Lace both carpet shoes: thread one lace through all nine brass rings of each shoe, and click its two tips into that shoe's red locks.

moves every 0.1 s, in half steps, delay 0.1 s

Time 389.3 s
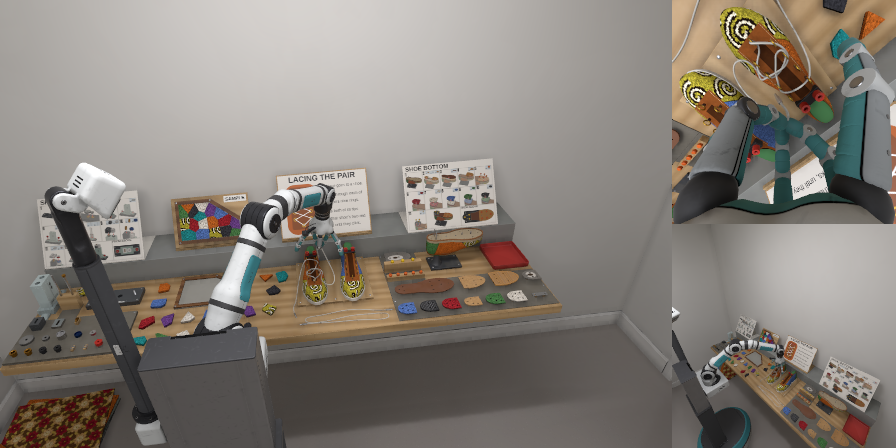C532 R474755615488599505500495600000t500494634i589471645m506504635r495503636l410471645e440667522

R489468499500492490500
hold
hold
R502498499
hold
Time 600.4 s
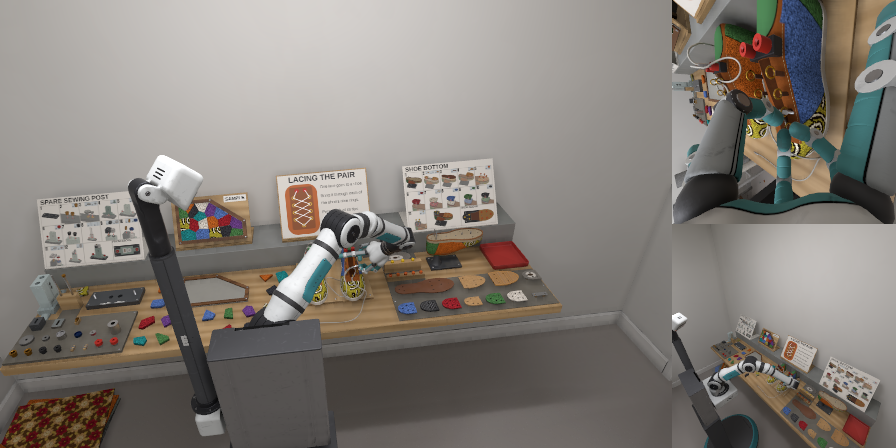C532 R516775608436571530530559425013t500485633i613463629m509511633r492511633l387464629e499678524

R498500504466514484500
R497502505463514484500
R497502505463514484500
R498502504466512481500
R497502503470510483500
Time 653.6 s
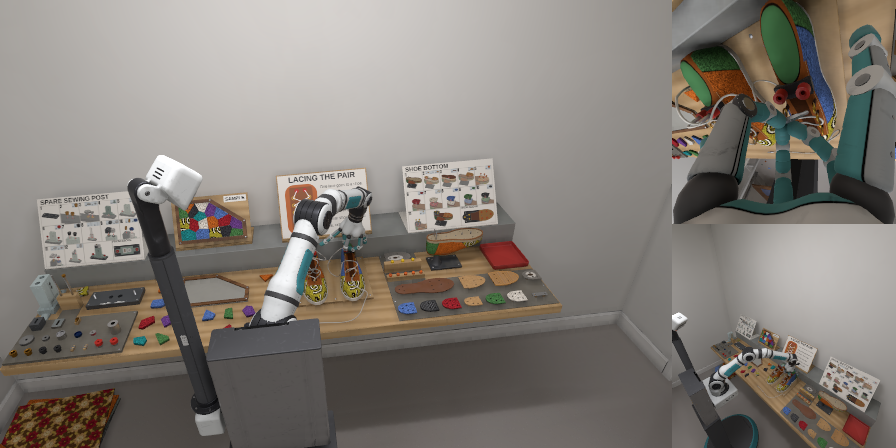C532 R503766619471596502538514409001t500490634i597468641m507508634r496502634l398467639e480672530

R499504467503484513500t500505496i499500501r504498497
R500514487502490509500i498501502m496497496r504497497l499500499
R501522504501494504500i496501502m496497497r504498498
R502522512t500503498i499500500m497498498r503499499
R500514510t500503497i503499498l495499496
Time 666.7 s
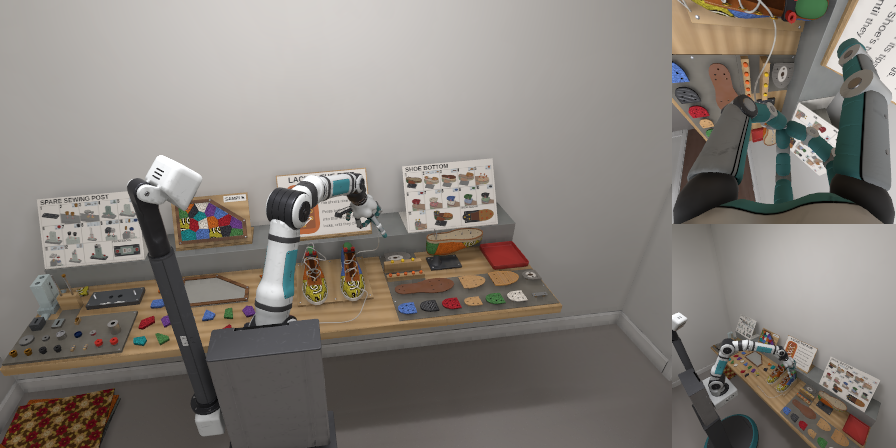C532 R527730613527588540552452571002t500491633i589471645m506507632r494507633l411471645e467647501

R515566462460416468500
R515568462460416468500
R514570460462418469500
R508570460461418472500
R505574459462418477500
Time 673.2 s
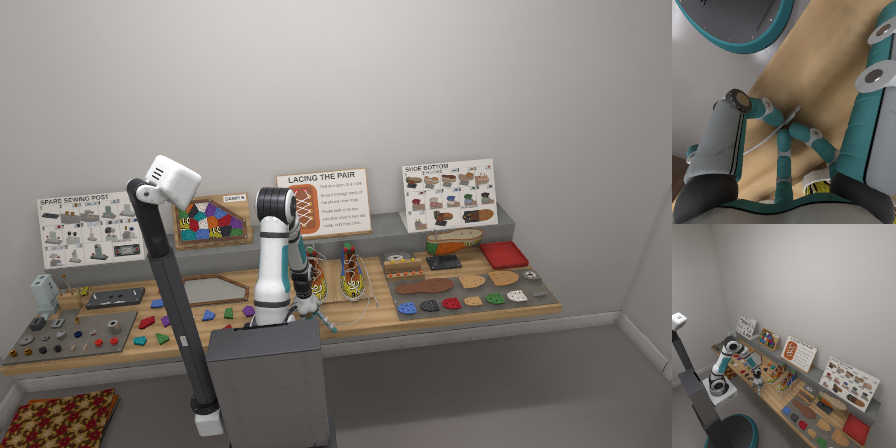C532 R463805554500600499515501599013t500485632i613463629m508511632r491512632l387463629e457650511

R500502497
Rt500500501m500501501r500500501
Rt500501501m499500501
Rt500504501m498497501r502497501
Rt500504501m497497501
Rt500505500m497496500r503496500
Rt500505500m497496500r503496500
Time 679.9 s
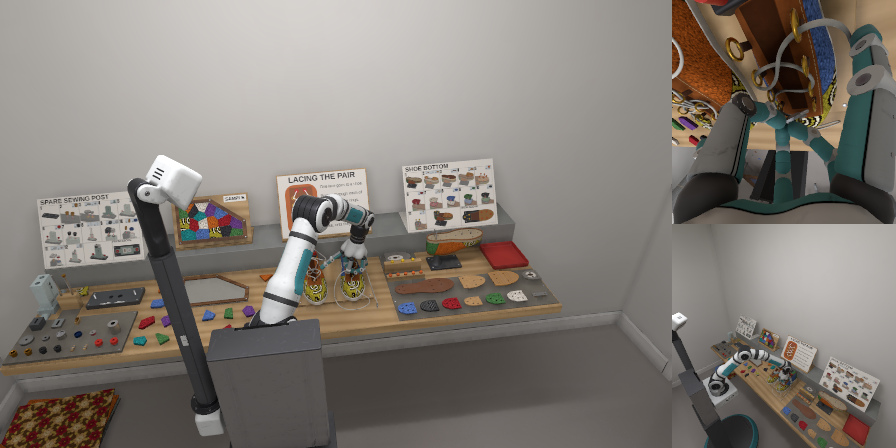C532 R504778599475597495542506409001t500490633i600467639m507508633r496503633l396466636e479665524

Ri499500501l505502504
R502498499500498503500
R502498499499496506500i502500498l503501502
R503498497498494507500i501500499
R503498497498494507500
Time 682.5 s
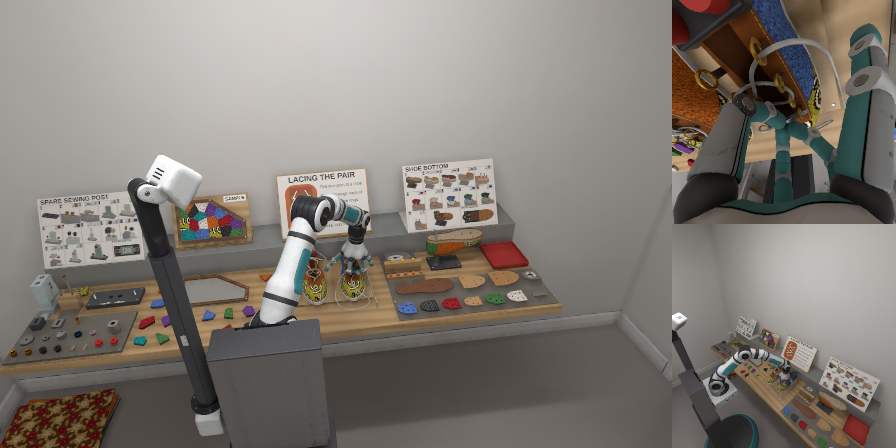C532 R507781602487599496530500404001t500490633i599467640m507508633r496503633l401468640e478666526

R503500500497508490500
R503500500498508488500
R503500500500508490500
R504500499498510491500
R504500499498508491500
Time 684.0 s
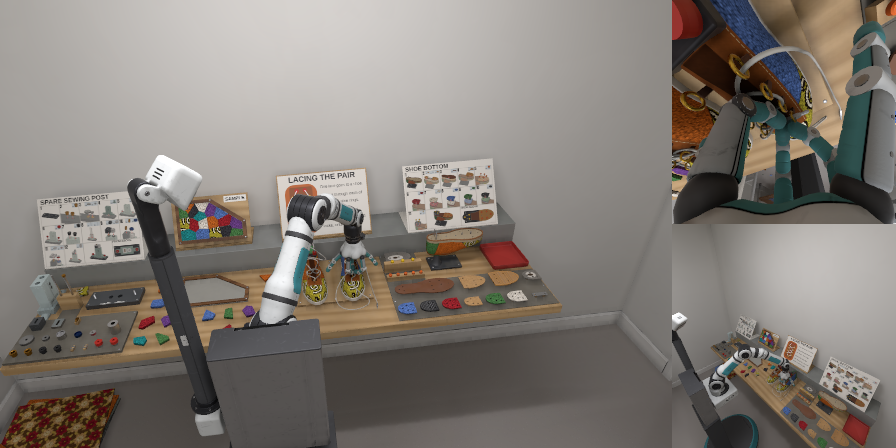C532 R509782602499600494519494402001t500490633i602467638m507509633r496503633l397467637e475665526

Rt500496500i510497492m501503499r496509500l490497492
Rt500496500r496508499
Rt500497500i505498495r498505500
R500496497r499502500
R500486497501500502500
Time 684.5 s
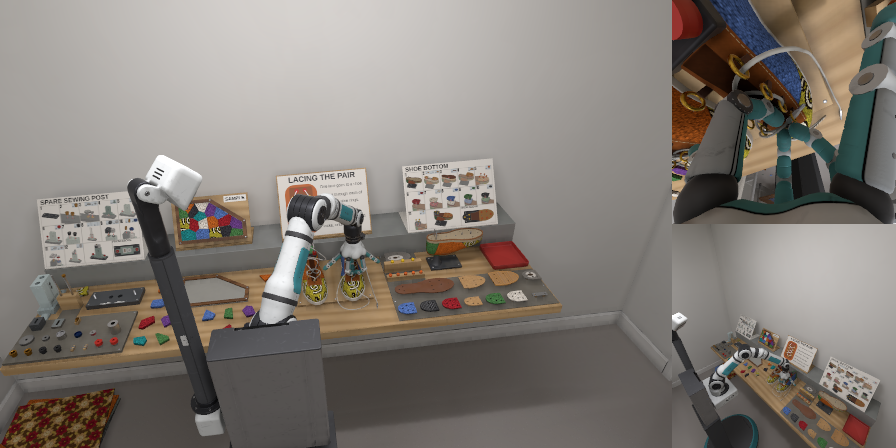C532 R509782602499600494519494402012t500486632i611464631m508511632r492511633l387464630e475665526

R500476497502500506500
R502474493507496515500i503499497
R504478492514494523500
R506482492521492532500
R508486491526488538500
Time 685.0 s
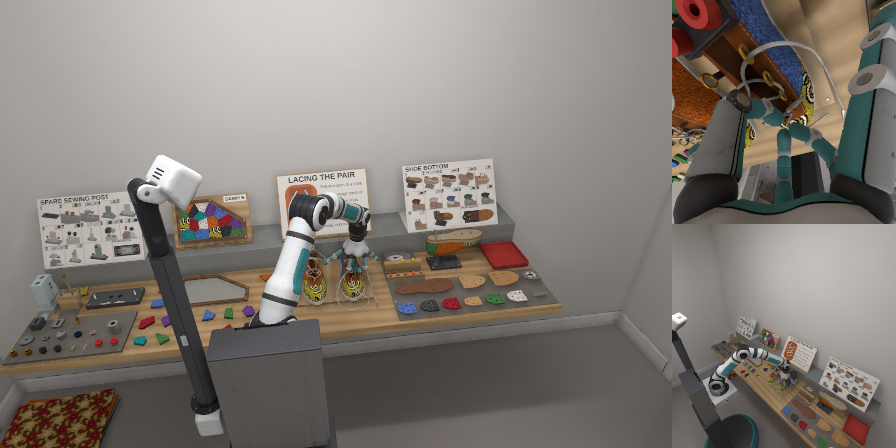C532 R509776602487599501522504403013t500485633i611464631m508511632r492512633l387464630e477663523

R511492491526488538500
R511496494524488532500
R507500496519490523500
R506500498515492518500
R509502498517490520500
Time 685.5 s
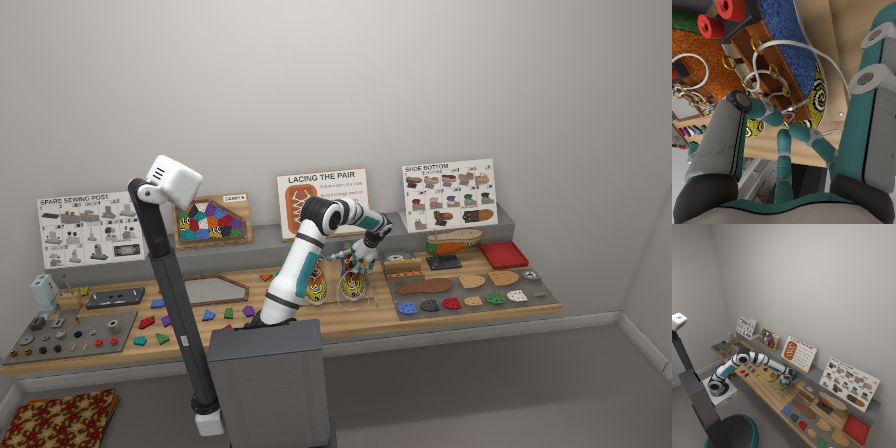C532 R511775601457589518527532409013t500485633i612464630m508511632r492512633l387464630e487665519

R512504498520488525500
R520504499525484526500
R526506500526482528500
R524508501521486522500
R516508500511492514500
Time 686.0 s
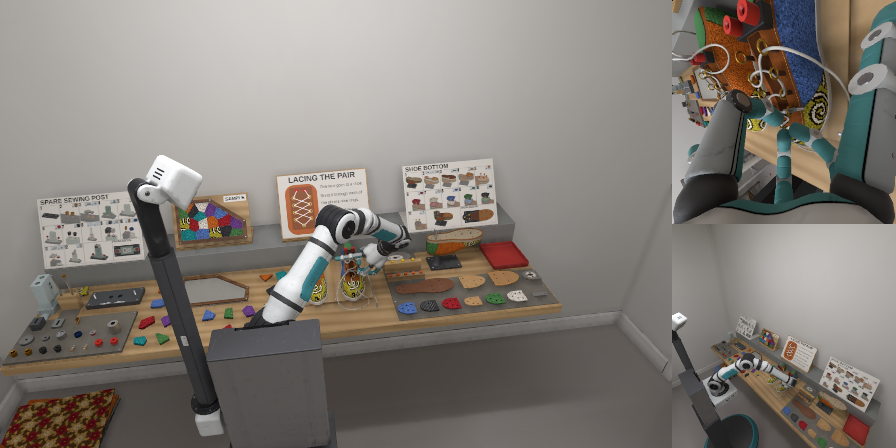C532 R516777602436572527529556422013t500485633i612464630m508511632r492512633l387464630e499675521

R507504499505496506500
hold
R497498497
hold
hold
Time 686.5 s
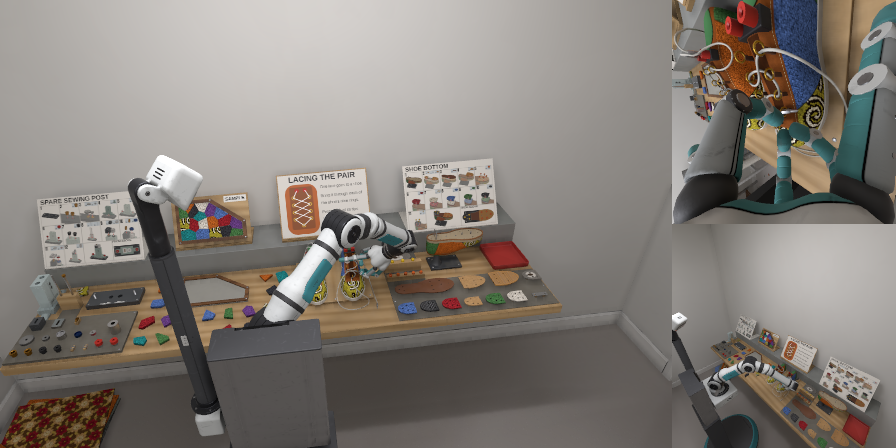C532 R517777602434570528529558424013t500485633i612464630m508511632r492512633l387464630e500678522

R499498498
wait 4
R497508505503500500500
R497520513505498503500
R493528514
R489526509
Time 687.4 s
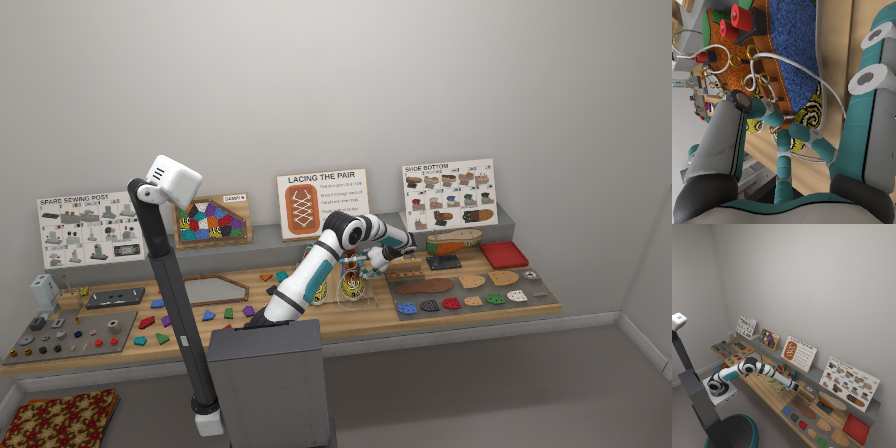C532 R517780604432568528529560425013t500485633i612464630m508511632r492512633l387464630e501680523

R488520505503500500500
R490514500
R493506498
hold
hold
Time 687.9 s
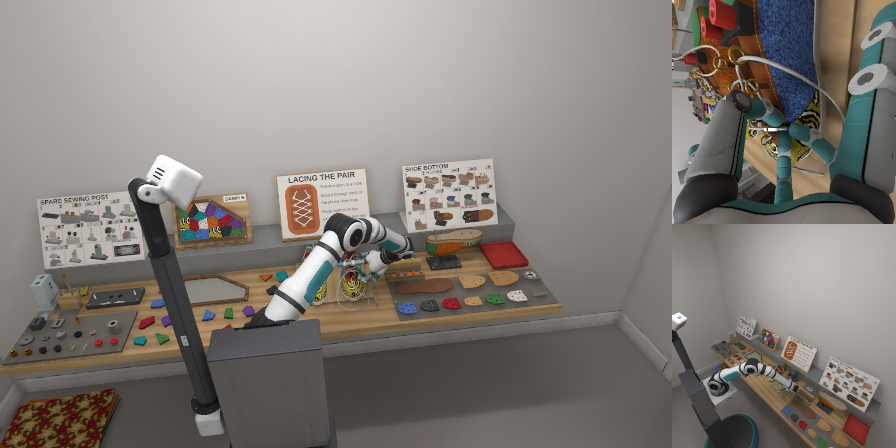C532 R515785605432567529529561426013t500485633i612464630m508511632r492512633l387464630e502683525

Rt500502500i501500499m499499500r501498500
Rt500505500m497496500r503496500
Rr503496500
Rt500505500m497496500r503496500
Rt500505500m496496500r504495500
Rt500500499m495495501r505495501
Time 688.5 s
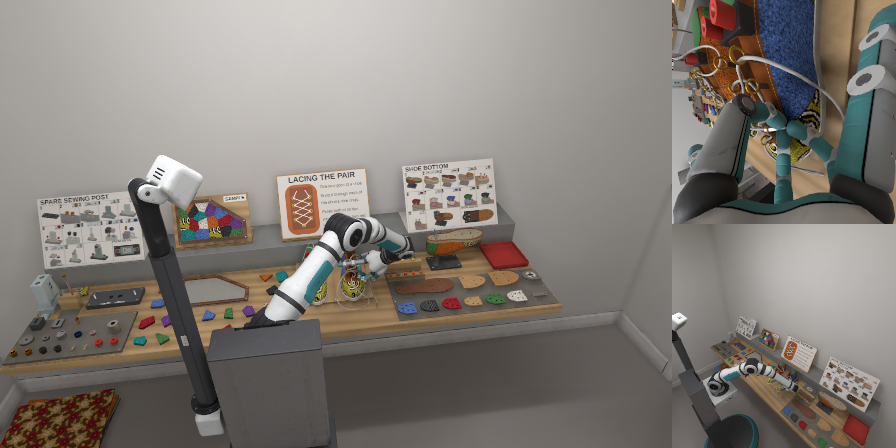C532 R515785605432567529529561426003t500491633i610464631m507508634r494508634l387464630e502683525

Rt500501498m498498497r502498497
Rt500504496i500500499m497497495r503497495l502500502
Rt500507495i496501503m495497493r504497493l506501505
Rt500505496i494502505l507502506
Rt500505497i495502504m495496495l506502505
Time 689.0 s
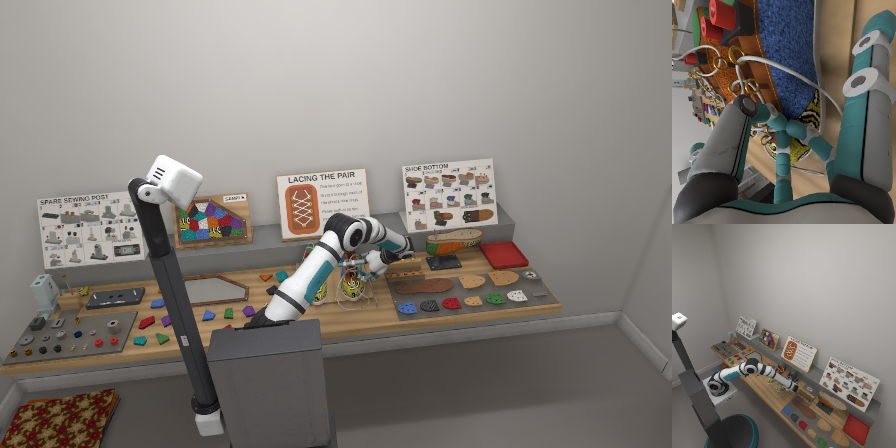C532 R515785605432567529529561426002t500492632i605466636m507507633r494507633l391464633e502683525

Rt500503498i497501502m496496496r504497496l506502505
Rt500502499m496497497r504497497l506502505
Rl506502504
Rl503501502
R499498498i503499498
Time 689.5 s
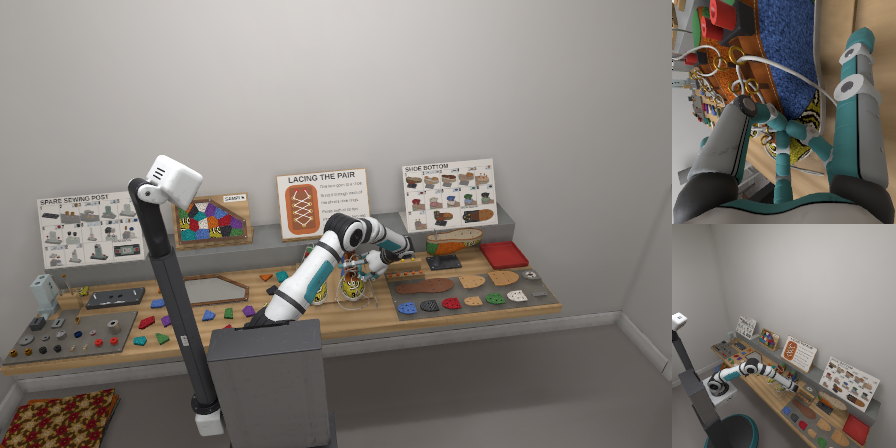C532 R515785605432567529529561426002t500492632i597469642m507507633r493507633l401468640e502683525

R507498502500502500500l503501502
R515500503
R521498503500504500500
R520492502
R513480500499502498500
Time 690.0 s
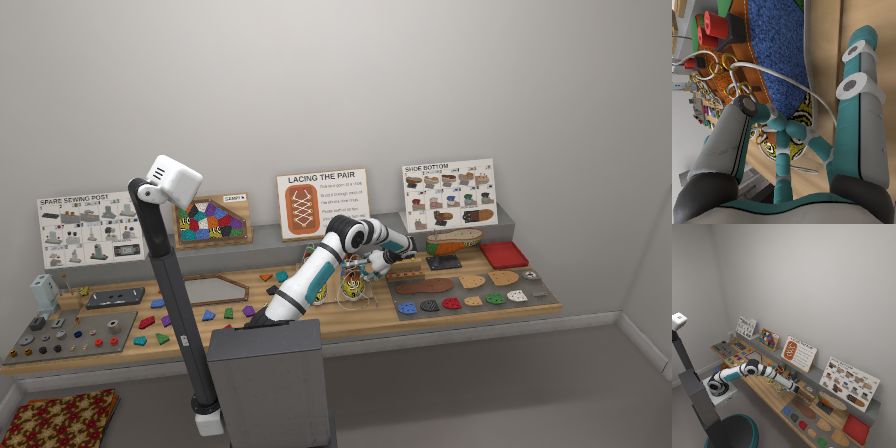C532 R518785606433567530527561425002t500492632i599468641m507507633r493507633l403468642e503685525

R507464499498502494500
R507444499496502483500
R509428498493500470500
R510414497492498460500
R512406498494496455500t500503498r505497496
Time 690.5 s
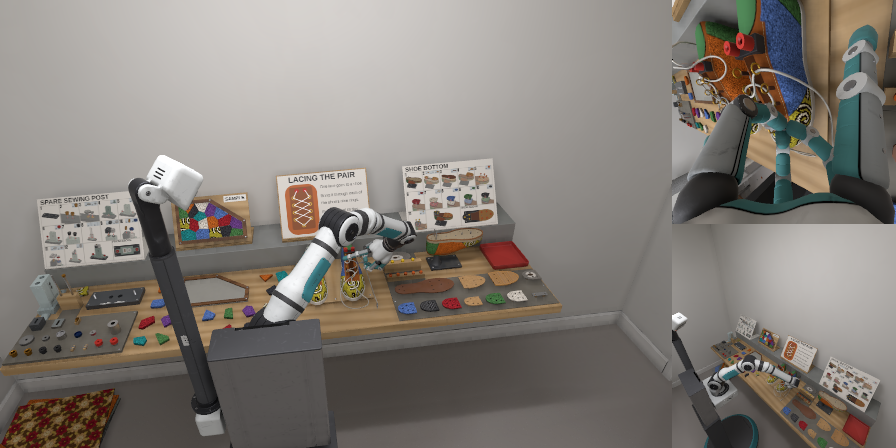C532 R522772606445578528536553423002t500492632i599468641m507507633r493507633l403469642e499676522

R507398502500490456500t500504498m496496496r506496496l501500500
R504392505506486456500m495496496
R499388506510482458500t500503498i501500499m496497496r505497496l502501501
R499386506512480459500t500502498m496497497r505498497l503501502
R498388507512480459500
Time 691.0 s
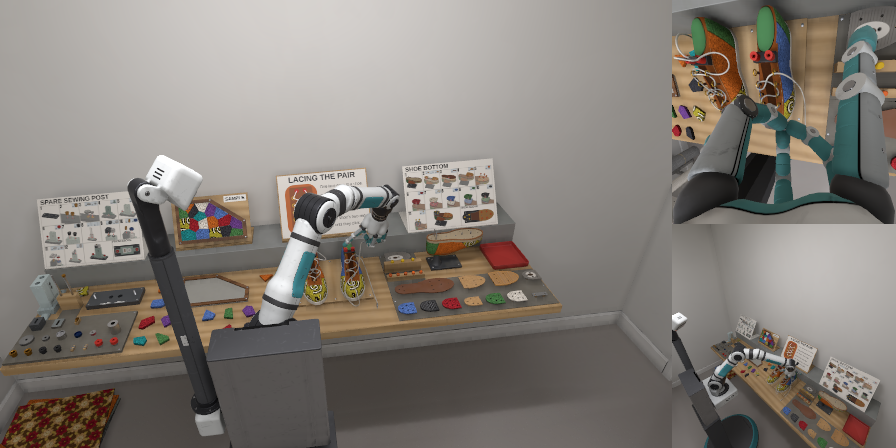C532 R525742608480594528565534432002t500492632i597469642m507507633r493507633l406469643e480655510

R498388507511480460500i503499498l502501501
R499390506512480461500i504498497l500500499
R501390507515480464500
R501390507516480466500l501500500
R501390507516480466500
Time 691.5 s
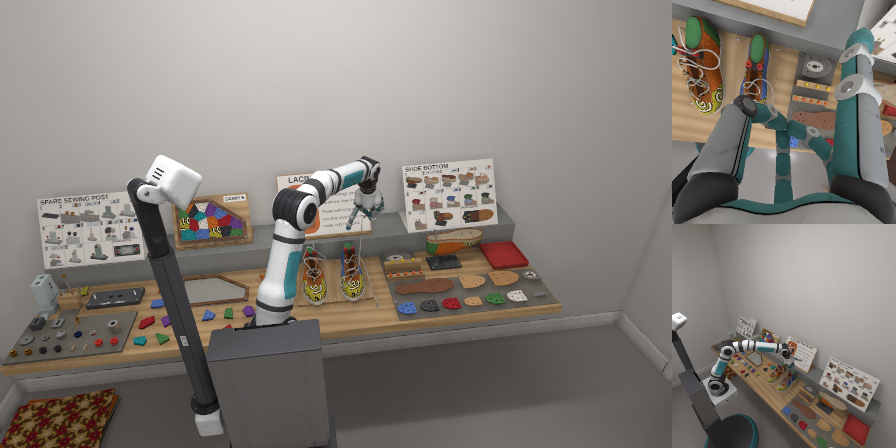C532 R525712610507592539585515449002t500492632i597468642m507507633r494507633l407470643e469646499

R501394504517482468500
R501400504517484470500
R500414503515488474500
R500432503511490478500
R501450502507494484500
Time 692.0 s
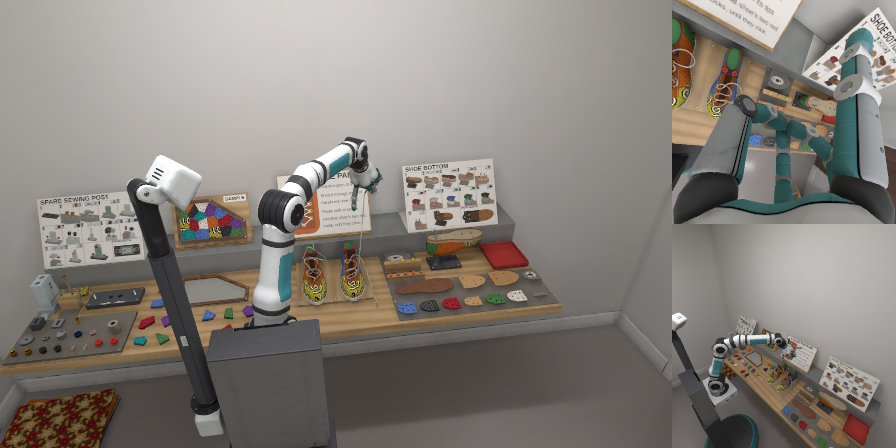C532 R526689612522583552592499461002t500492632i597468642m507507633r494507633l408470644e463643491

R501464502505496491500
R502482499503498495500
hold
hold
hold
hold
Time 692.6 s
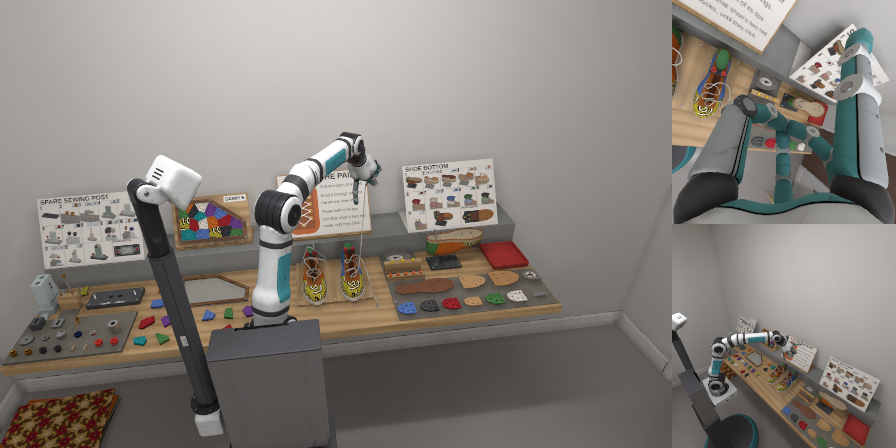C532 R526683613527579555593494464002t500492632i597468642m507507633r494507633l408470644e461642489

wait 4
R498510501495490497500
R497524505487480490500
R495544512480466485500
R493558516473454480500r506498496l501501501
R491574520467440476500
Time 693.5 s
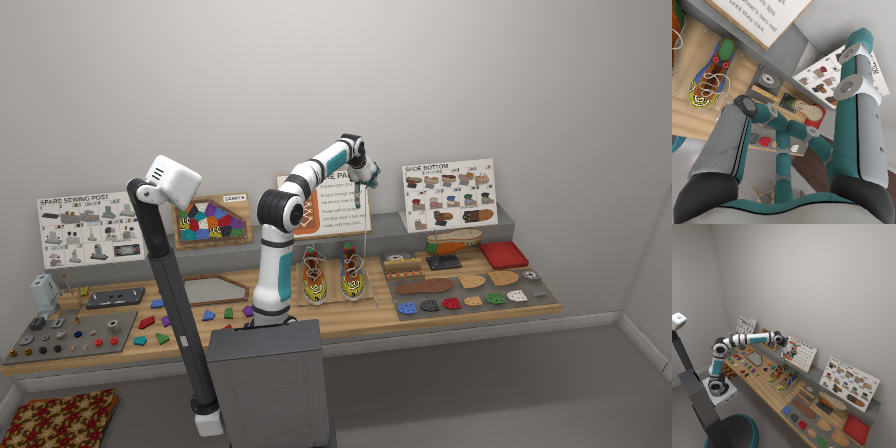C532 R525691615523583551597483483002t500492632i597468642m507507633r494507633l408470644e464644494

R489586525463428474500t499503498m496497496r506497495l502501501
R488596526461418475500i503499498m495497496r506496495
R486598527462414477500t499504498
R485600528462414477500m495497496
R481602531464416475500
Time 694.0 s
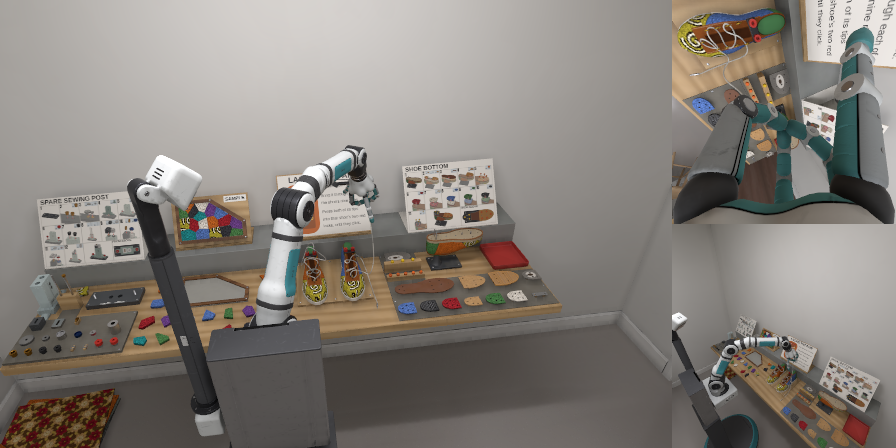C532 R522713621515593534581469550002t500492632i597468642m507506633r495508633l411471645e469650508

R475602536466418474500
R469600538466422474500
R466598541466426471500
R465598542466428471500
R462596542464430472500
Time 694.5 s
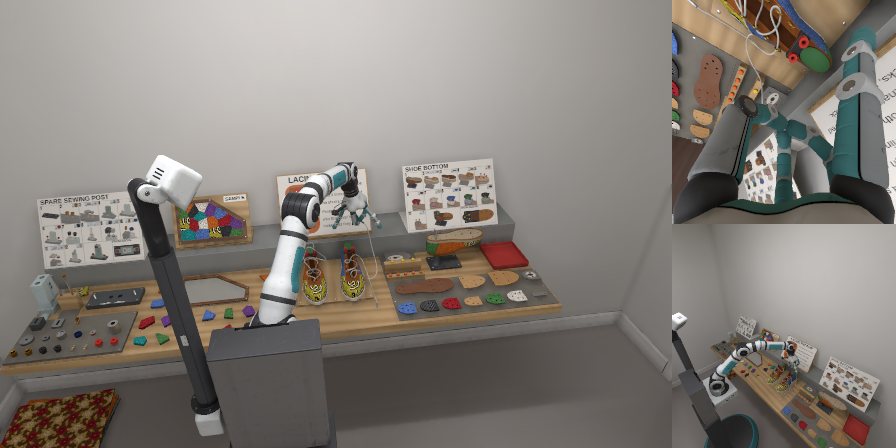C532 R516741631520597513516483597001t500493632i598468641m507506633r495508633l411471645e470664527

R464594541467436476500
R466584534475452482500
R466572525484472490500
R469558516493488495500
R471548509499496498500t499503498m495497497r504496496
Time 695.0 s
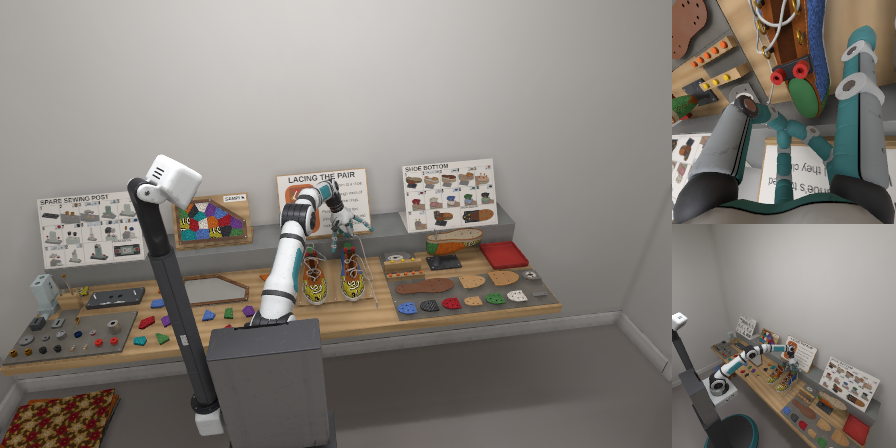C532 R507765641534594501466511593001t500493632i598468641m507506633r495508633l411471645e466682543

R474538500t500502499m496498497r504497497
R476530496
R481520495l499499499
R485512497t500502499m497498498r503497498
Rt500501499i501500500m499499499r501499499l499500500
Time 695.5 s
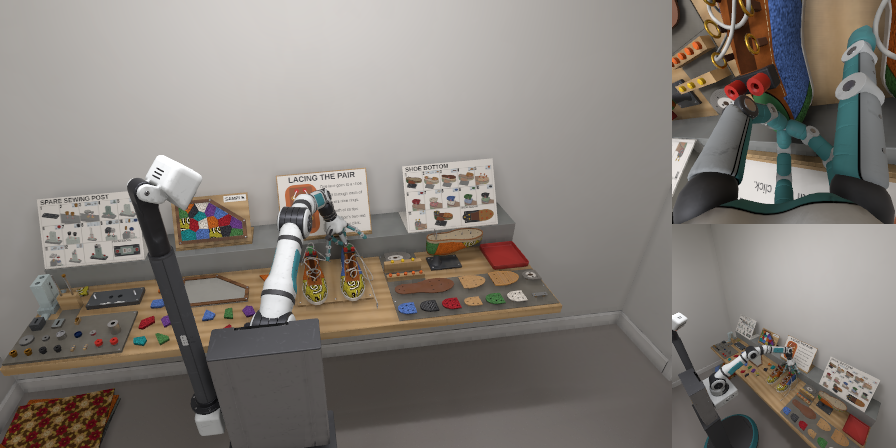C532 R500775642535594501465512593002t500492632i598468641m507506633r494508633l410471645e462685545

R497500497t500499500m500500499r500500499l500501501
Rm500501500r500501500l501501501
Rt500499500
Rt500499500i499500501m500501500r500501500
Rt500497499m502502499r498503499
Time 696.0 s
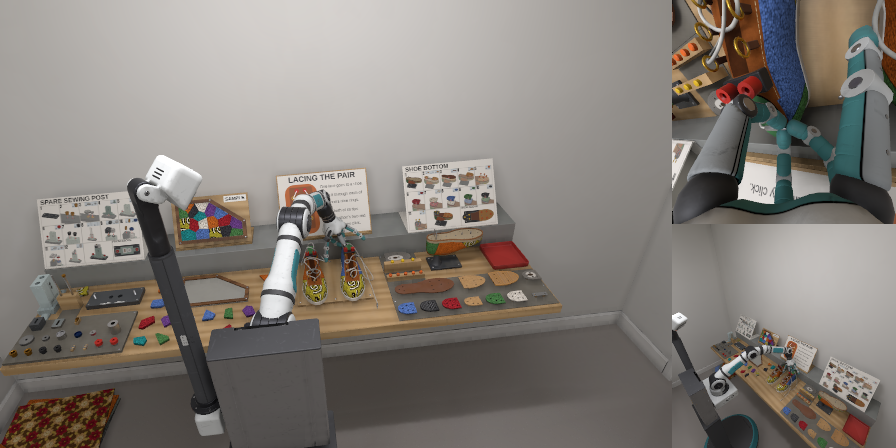C532 R499776642534594501465512593005t500491633i599468641m508507633r493509634l411471645e462685545

Rt500495500i504498497m502504499r498503499l492497496
Ri507498494m501503499l487495492
Ri506498496m500503500l484494489
R500496497i510497492l485495489
R497488497m499501500l489497492
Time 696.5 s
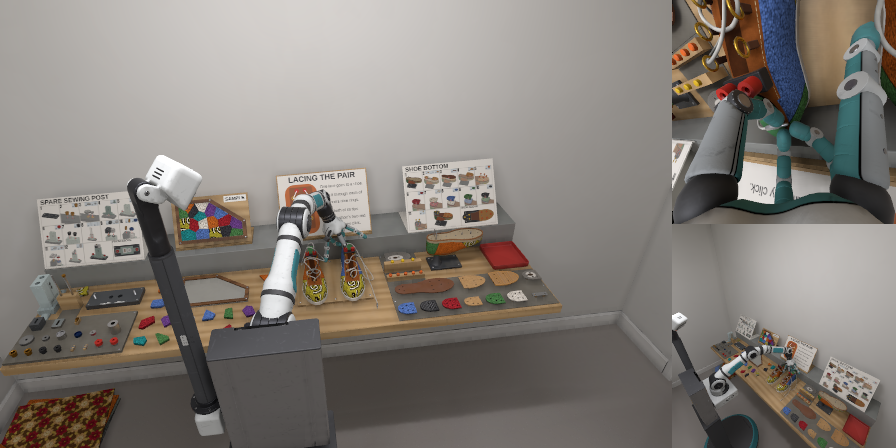C532 R499776642534594501465512593013t500486632i603466638m509511632r491512633l397466637e462685545

R495480497l493498494
R496480498502506506500i505499495
R504486499505514512500
R516490500507524518500i503499497
R520494499509530524500l498499498
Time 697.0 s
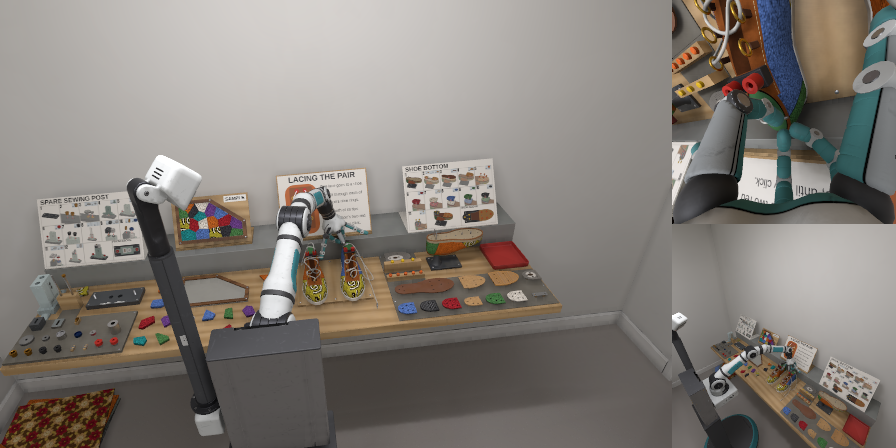C532 R498772642531595501469509595013t500486633i611464631m509512632r491512633l391465632e463684545

R523496499509534526500
R523496499507534528500
R523496499505534527500l496499496
R523496499503534526500
R518498500502528522500
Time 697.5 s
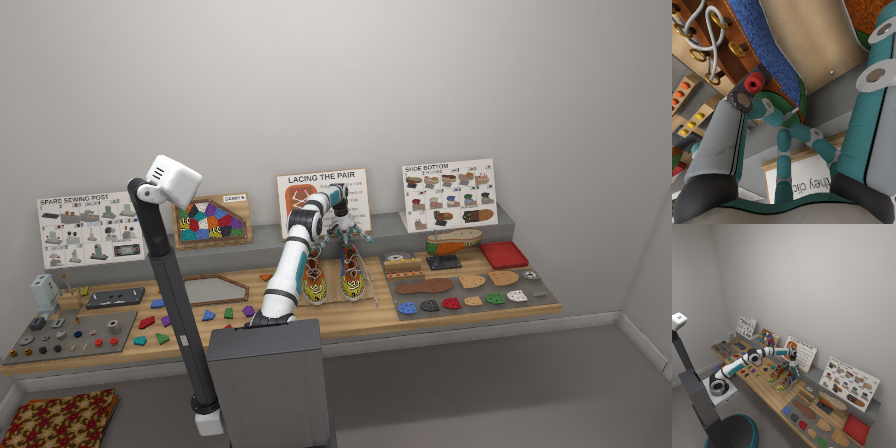C532 R504772642506600501501499600013t500486633i613463629m509512632r491512633l391465632e473690545

R512498498501520517500
R506496498500510510500
hold
hold
hold
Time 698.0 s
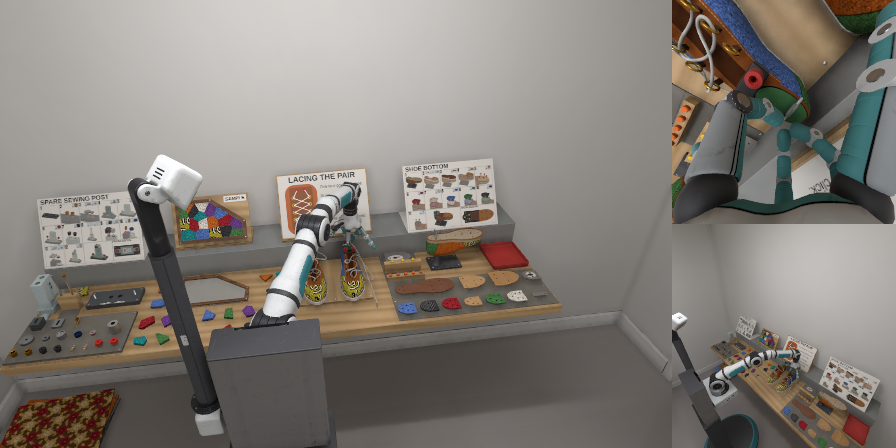C532 R506772643495600501514499599013t500486633i613463629m509512632r491512633l391465632e476693546

hold
hold
hold
hold
hold
